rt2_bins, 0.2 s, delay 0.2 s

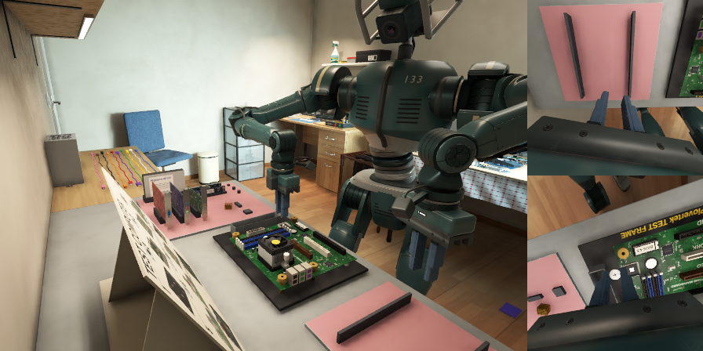R 347 -182 69, -1 1 -100, 35 94 0, 18. L 476 228 131, -1 1 -100, -52 -85 0, 24. Base. Camera 1000 319 443, -71 -63 -31, -66 75 1

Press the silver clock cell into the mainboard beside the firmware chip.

0 134 142 128 128 128 130 223 128 128 128 128 128 128 200 128 128 128
